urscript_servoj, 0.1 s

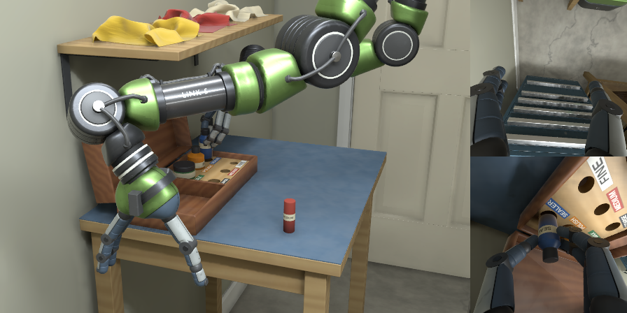R joints -11 9 78 -28 -47 -103, 628 -118 87, 31 31 -90, -71 71 0, 27, tips 0 -23 145, 12 20 146, -12 22 147. L joints 41 32 54 -28 -115 -46, 443 593 125, 0 0 -100, -100 0 0, 126, tips 0 75 145, 12 -74 147, -12 -74 147. Torso joints 789. Base. Camera 92 1270 559, 30 -90 -33, -95 -31 0
servoj([-0.1877, 0.1511, 1.3620, -0.4800, -0.8218, -1.7962]) # right
rq_move(201) # right
set_thumb([0.000, -0.023, 0.145]) # right
set_index([0.012, 0.020, 0.146]) # right
set_middle([-0.012, 0.022, 0.147]) # right
servoj([0.7117, 0.5572, 0.9400, -0.4829, -2.0138, -0.8053]) # left
rq_move(0) # left
set_thumb([0.000, 0.075, 0.145]) # left
set_index([0.012, -0.074, 0.147]) # left
set_middle([-0.012, -0.074, 0.147]) # left
set_torso([0.789])
set_base([0.000, 0.000, 0.0000])

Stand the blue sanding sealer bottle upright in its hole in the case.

servoj([-0.1891, 0.1531, 1.3512, -0.4849, -0.8147, -1.7890]) # right
rq_move(231) # right
set_thumb([0.000, -0.011, 0.141]) # right
set_index([0.012, 0.010, 0.143]) # right
set_middle([-0.012, 0.011, 0.144]) # right
